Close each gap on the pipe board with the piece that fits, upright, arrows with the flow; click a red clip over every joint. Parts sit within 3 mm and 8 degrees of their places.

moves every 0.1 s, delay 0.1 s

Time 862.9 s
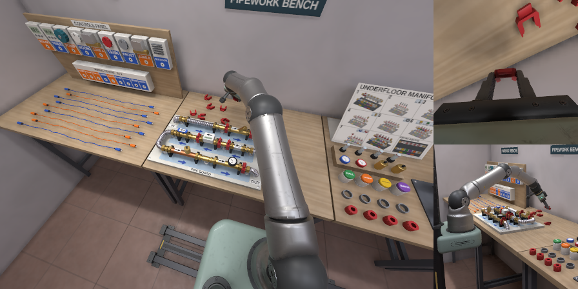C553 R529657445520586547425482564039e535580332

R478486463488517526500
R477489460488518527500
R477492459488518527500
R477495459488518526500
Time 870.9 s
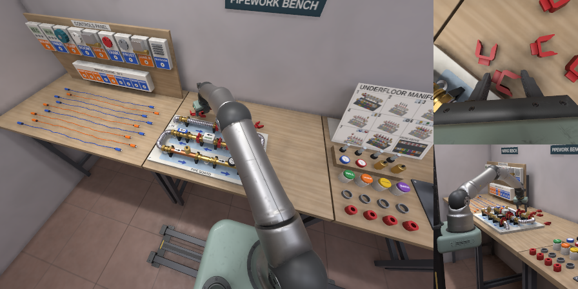C553 R479671429482592533588500547055e513583328

R551485499499493500500
R557495499500493500500
R558502498500493500500
R557509498500493500500
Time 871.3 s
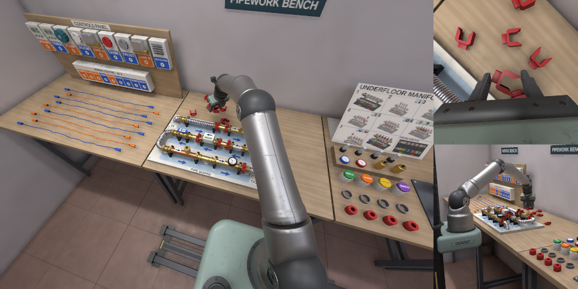C553 R500664429479593531583500556055e527574328

R557513498500493500500
R556517499500493500500
R553520499499493500500
R542519499499494500500
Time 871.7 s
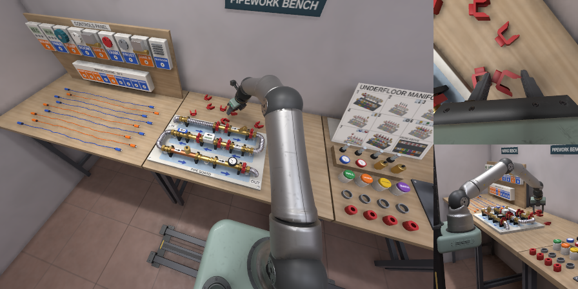C553 R526669428475593529576500565055e545574330

R531516499500495500500
R516513499
R505510500
R499506500
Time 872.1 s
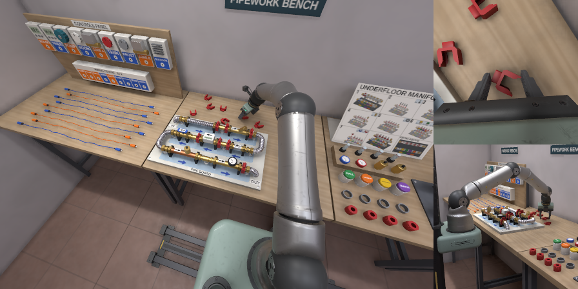C553 R539676428473593526571501570055e554580332

R500503500
R500501500
hold
hold
R500501500500500500514
